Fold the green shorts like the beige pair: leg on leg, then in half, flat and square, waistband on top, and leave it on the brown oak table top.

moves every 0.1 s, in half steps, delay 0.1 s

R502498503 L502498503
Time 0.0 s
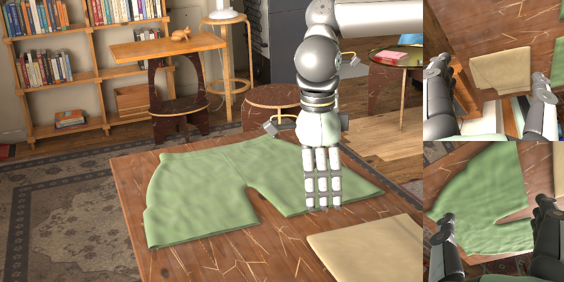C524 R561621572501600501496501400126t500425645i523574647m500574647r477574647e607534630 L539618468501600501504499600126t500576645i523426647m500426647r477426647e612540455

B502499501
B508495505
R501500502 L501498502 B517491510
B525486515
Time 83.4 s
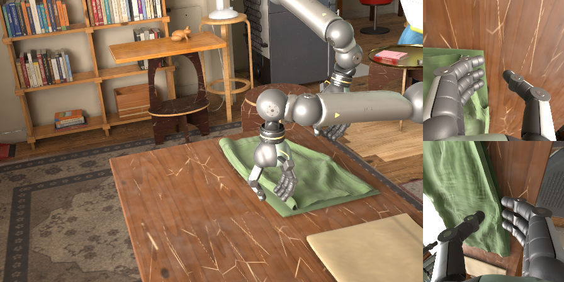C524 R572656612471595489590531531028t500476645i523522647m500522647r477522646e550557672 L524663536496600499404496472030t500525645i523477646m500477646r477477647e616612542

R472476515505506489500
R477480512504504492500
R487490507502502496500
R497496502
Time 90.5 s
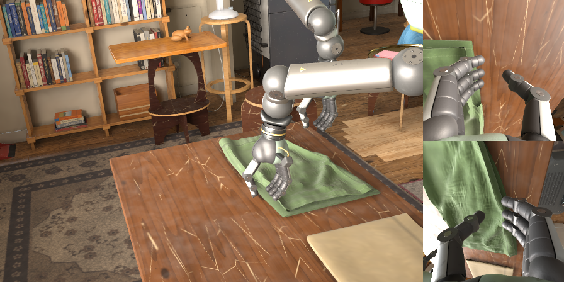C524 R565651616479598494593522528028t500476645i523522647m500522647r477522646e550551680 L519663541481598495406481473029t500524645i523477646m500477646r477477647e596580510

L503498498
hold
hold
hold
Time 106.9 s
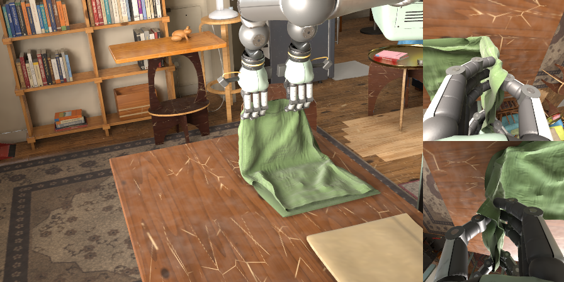C524 R547628598493597523527524407005t500490643i523509645m500513646r477508645e545525649 L516628588493597523472476593003t500509644i523494645m500488647r477494645e539540508

hold
L497502502
hold
R498502504 L498504504
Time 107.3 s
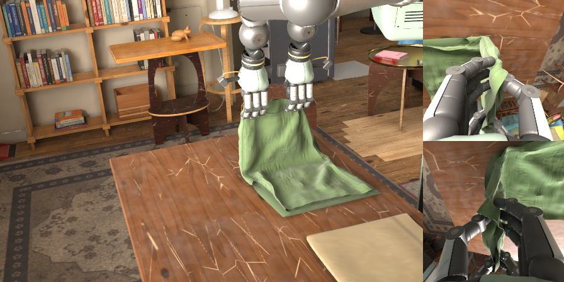C524 R547628598493597523527524407005t500490643i523509645m500513646r477508645e545525649 L516628588493597523472476593003t500509644i523494645m500488647r477494645e539540508

R497502507 L496502508 B500501501
R497502512 L495502514500502500500 B499502504
R496502518500502500500 L494502519 B499504506
R496502522500504500500 L495502523500504500500 B499505507
R496502525500504500500 L495502528 B499506509
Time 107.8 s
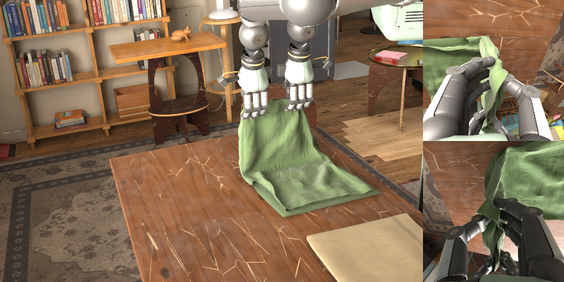C524 R547628598493597523528524407005t500490643i523509645m500513646r477508645e544524648 L516628589493597523472476593003t500509644i523494645m500488647r477494645e539540508

R495502531502504499500 L495502533500504500500 B499507511
R497500534502506499500 L495500538500506500500 B499508512
R498500536500506500500 L496500542500506500500 B498509514
R498500541500506500500 L495500548500506500500 B497510516
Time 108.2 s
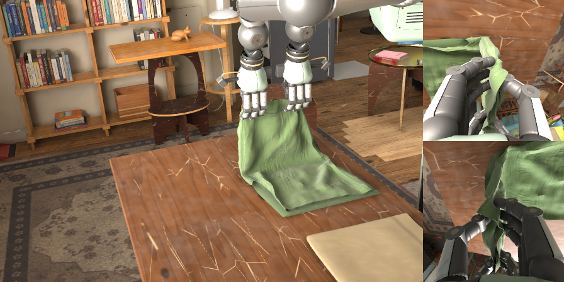C524 R546628598493597523527524407005t500490643i523509645m500513646r477508645e542524646 L515628589493597523473476593003t500509644i523494645m500488647r477494645e539540506

R499498543500506500500 L495498551501506502500 B496512518
R501496546501508502500 L497496554501508502500 B496515519
R501496546501508502500 L498496556501508502500 B496516520
R497498551500508500500 L497496561500508500500 B496517522
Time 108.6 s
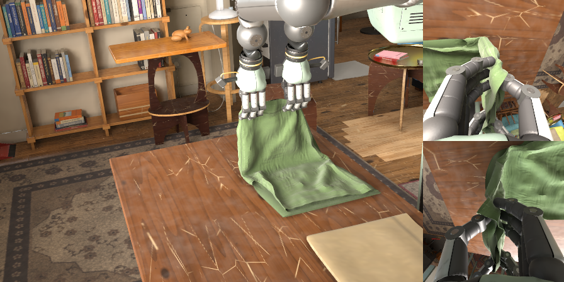C524 R546628599493597523527524407005t500490643i523509645m500513646r477508645e539524645 L515628590493597523473476593003t500509644i523494645m500488647r477494645e540541505

R496500560500510500500 L492498567500508500500 B495517523
R495500565500510500500 L489498574500508500500 B496516523
R494498563502508499500 L492498575500508500500e475498565 B496515522
R495498568502508499500 L492496577501510502500e472496567 B496516523
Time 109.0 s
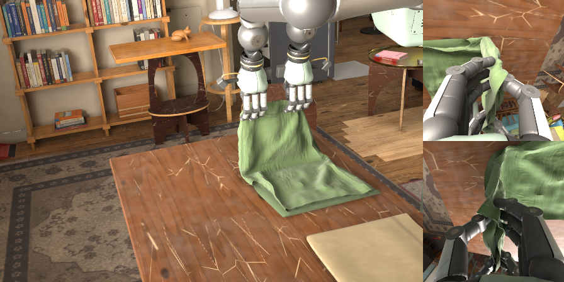C524 R546628597493597523527524407005t500490643i523509645m500513646r477508645e535524642 L515628588493597523472476593003t500509644i523494645m500488647r477494645e542541505

R495498565500510500500 L491498573501510502500e473496566 B496517523
R494498561500510500500 L493498569500508500500e476500569 B496516524
R495498558500508500500 L493498569500508500500 B496516524
R496498562501508502500 L493498572500510500500 B496516524
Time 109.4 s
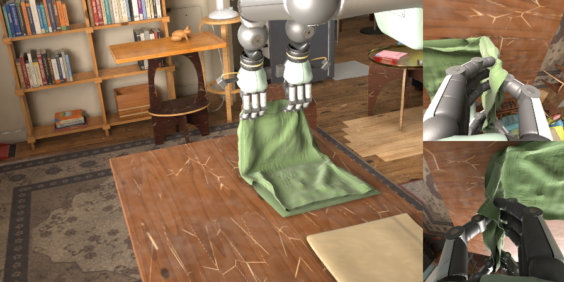C524 R546628598493597523528524407005t500490643i523509645m500513646r477508645e532523641 L515628588493597523472476593003t500509644i523494645m500488647r477494645e545540505

R494498563501510502500 L493498572501510502500 B496516522
R493498559500510500500e500494559 L490498569501508502500 B496515522
R495498555500508500500e503492555 L492498565500508500500 B496514521
R495498555500508500500 L493498562500508500500 B496514521
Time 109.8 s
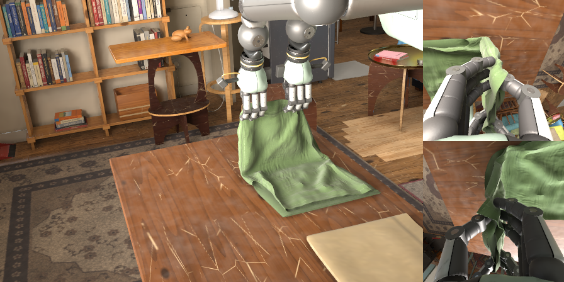C524 R546628598493597523528524407005t500490643i523509645m500513646r477508645e531522640 L515628588493597523472476593003t500509644i523494645m500488647r477494645e549541507

R496500552500508500500 L493498559500506503500 B497514519
R497498547501506502500 L496496552500506503500 B497512518
R496498542501506502500 L493498549500506500500 B497511517
R497498537502506499500 L494498543500506500500 B497511515
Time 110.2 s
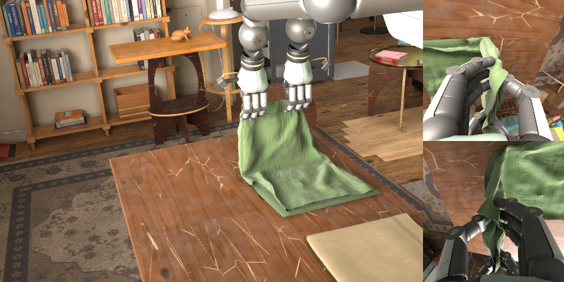C524 R546628598493597523528524407005t500490643i523509645m500513646r477508645e530522639 L515628588493597523472476593003t500509644i523494645m500488647r477494645e554541509

R498498536502506499500 L496498540501506502500 B498510513
R499498530500504500500 L497496534501504502500 B498508512
R499498523500504500500 L498498528500504500500 B499506510
R500498520 L498498524 B499505508
